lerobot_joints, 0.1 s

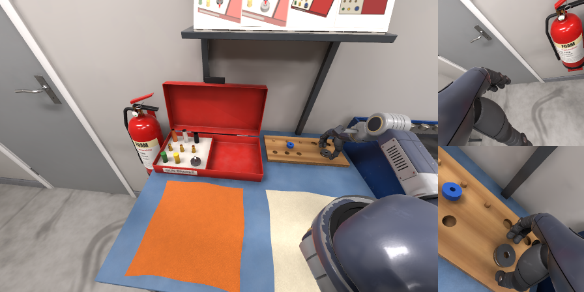R joints 103 74 -72 79 74 -67 -6, 369 -642 886, 0 0 -100, 92 -40 0, 56, tips 15 11 124, 23 82 125, 6 82 125, -10 40 66, -21 39 59. L joints 50 98 -32 81 68 -115 20, 494 319 1178, 0 0 -100, -100 0 0, 96, tips 15 12 123, 21 -106 124, 4 -106 125, -13 -107 122, -28 -104 102. Torso joints 483. Base. Head -24 42. Camera 109 -35 1351, 68 -30 -67, -41 -91 0
{"right_j1.pos": 103.4, "right_j2.pos": 74.2, "right_j3.pos": -72.1, "right_j4.pos": 79.1, "right_j5.pos": 74.3, "right_j6.pos": -66.8, "right_j7.pos": -6.2, "right_grip.pos": 58, "right_thumb_x.pos": 15.0, "right_thumb_y.pos": 11.1, "right_thumb_z.pos": 123.9, "right_index_x.pos": 23.3, "right_index_y.pos": 82.4, "right_index_z.pos": 125.0, "right_middle_x.pos": 6.1, "right_middle_y.pos": 81.8, "right_middle_z.pos": 124.9, "right_ring_x.pos": -9.6, "right_ring_y.pos": 40.1, "right_ring_z.pos": 65.6, "right_little_x.pos": -21.3, "right_little_y.pos": 38.9, "right_little_z.pos": 59.2, "left_j1.pos": 50.1, "left_j2.pos": 98.5, "left_j3.pos": -32.2, "left_j4.pos": 81.2, "left_j5.pos": 68.4, "left_j6.pos": -115.2, "left_j7.pos": 20.5, "left_grip.pos": 100, "left_thumb_x.pos": 15.1, "left_thumb_y.pos": 12.0, "left_thumb_z.pos": 123.1, "left_index_x.pos": 21.1, "left_index_y.pos": -105.7, "left_index_z.pos": 124.2, "left_middle_x.pos": 4.0, "left_middle_y.pos": -106.2, "left_middle_z.pos": 125.3, "left_ring_x.pos": -12.5, "left_ring_y.pos": -106.9, "left_ring_z.pos": 121.5, "left_little_x.pos": -28.1, "left_little_y.pos": -104.4, "left_little_z.pos": 102.2, "t1.pos": 483.3, "forward.pos": 0.0, "left.pos": 0.0, "turn_left.pos": 0.0, "pan.pos": -23.9, "tilt.pos": 42.1}

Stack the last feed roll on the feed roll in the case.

{"right_j1.pos": 103.7, "right_j2.pos": 73.6, "right_j3.pos": -72.5, "right_j4.pos": 79.4, "right_j5.pos": 73.8, "right_j6.pos": -66.4, "right_j7.pos": -6.2, "right_grip.pos": 59, "right_thumb_x.pos": 15.1, "right_thumb_y.pos": 10.8, "right_thumb_z.pos": 123.9, "right_index_x.pos": 23.3, "right_index_y.pos": 82.5, "right_index_z.pos": 125.0, "right_middle_x.pos": 6.0, "right_middle_y.pos": 81.9, "right_middle_z.pos": 124.9, "right_ring_x.pos": -9.6, "right_ring_y.pos": 40.1, "right_ring_z.pos": 65.4, "right_little_x.pos": -21.3, "right_little_y.pos": 39.3, "right_little_z.pos": 59.0, "left_j1.pos": 50.1, "left_j2.pos": 98.4, "left_j3.pos": -32.2, "left_j4.pos": 81.2, "left_j5.pos": 68.4, "left_j6.pos": -115.2, "left_j7.pos": 20.5, "left_grip.pos": 100, "left_thumb_x.pos": 15.0, "left_thumb_y.pos": 12.0, "left_thumb_z.pos": 123.1, "left_index_x.pos": 21.1, "left_index_y.pos": -105.7, "left_index_z.pos": 124.2, "left_middle_x.pos": 4.0, "left_middle_y.pos": -106.2, "left_middle_z.pos": 125.3, "left_ring_x.pos": -12.5, "left_ring_y.pos": -106.9, "left_ring_z.pos": 121.5, "left_little_x.pos": -28.1, "left_little_y.pos": -104.4, "left_little_z.pos": 102.2, "t1.pos": 483.4, "forward.pos": 0.2, "left.pos": 0.0, "turn_left.pos": 0.0, "pan.pos": -23.9, "tilt.pos": 42.1}
